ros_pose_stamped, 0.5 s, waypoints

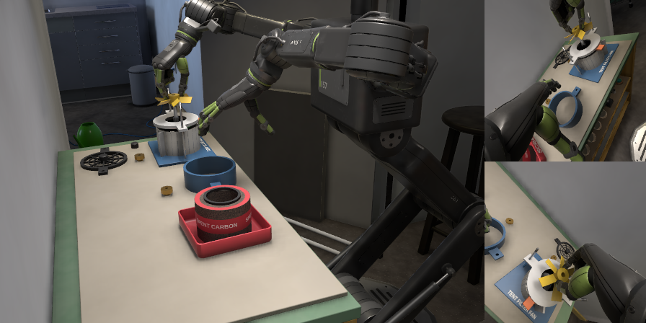R 479 -153 166, 0 -1 -100, 97 26 0, 13, tips 17 27 124, 16 65 125, 7 45 63, -10 43 56, -22 42 50. L 376 76 117, -2 -4 -100, -86 50 0, 96, tips 15 29 113, 21 -123 113, 4 -123 115, -12 -123 111, -29 -118 91. Base. Camera 672 1103 486, -26 -89 -38, -95 30 -4
right_pose: {position: {x: 0.4789, y: -0.1527, z: 0.1664}, orientation: {x: 0.610, y: 0.793, z: -0.001, w: 0.004}}
right_gripper: {position: 0.0129}
right_thumb: {thumb_x: 0.0166, thumb_y: 0.0268, thumb_z: 0.1238}
right_index: {index_x: 0.0156, index_y: 0.0645, index_z: 0.1249}
right_middle: {middle_x: 0.0066, middle_y: 0.0449, middle_z: 0.0627}
right_ring: {ring_x: -0.0100, ring_y: 0.0432, ring_z: 0.0556}
right_little: {little_x: -0.0218, little_y: 0.0417, little_z: 0.0504}
left_pose: {position: {x: 0.3764, y: 0.0757, z: 0.1165}, orientation: {x: 0.498, y: -0.867, z: 0.012, w: 0.018}}
left_gripper: {position: 0.0960}
left_thumb: {thumb_x: 0.0153, thumb_y: 0.0291, thumb_z: 0.1128}
left_index: {index_x: 0.0212, index_y: -0.1227, index_z: 0.1129}
left_middle: {middle_x: 0.0038, middle_y: -0.1231, middle_z: 0.1146}
left_ring: {ring_x: -0.0122, ring_y: -0.1234, ring_z: 0.1110}
left_little: {little_x: -0.0287, little_y: -0.1185, little_z: 0.0910}
base: {forward: 0.0000, left: 0.0000, turn_left: 0.000}

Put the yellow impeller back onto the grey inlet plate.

right_pose: {position: {x: 0.4795, y: -0.1508, z: 0.1584}, orientation: {x: 0.597, y: 0.802, z: -0.006, w: 0.006}}
right_gripper: {position: 0.0000}
right_thumb: {thumb_x: 0.0174, thumb_y: 0.0362, thumb_z: 0.1216}
right_index: {index_x: 0.0168, index_y: 0.0536, index_z: 0.1220}
right_middle: {middle_x: 0.0066, middle_y: 0.0446, middle_z: 0.0629}
right_ring: {ring_x: -0.0102, ring_y: 0.0436, ring_z: 0.0562}
right_little: {little_x: -0.0211, little_y: 0.0408, little_z: 0.0510}
left_pose: {position: {x: 0.3761, y: 0.0765, z: 0.1168}, orientation: {x: 0.498, y: -0.867, z: 0.012, w: 0.018}}
left_thumb: {thumb_x: 0.0153, thumb_y: 0.0291, thumb_z: 0.1129}
left_index: {index_x: 0.0211, index_y: -0.1227, index_z: 0.1129}
left_middle: {middle_x: 0.0038, middle_y: -0.1233, middle_z: 0.1145}
left_ring: {ring_x: -0.0122, ring_y: -0.1236, ring_z: 0.1110}
left_little: {little_x: -0.0288, little_y: -0.1191, little_z: 0.0900}
base: {forward: -0.0002, left: 0.0004, turn_left: 0.000}
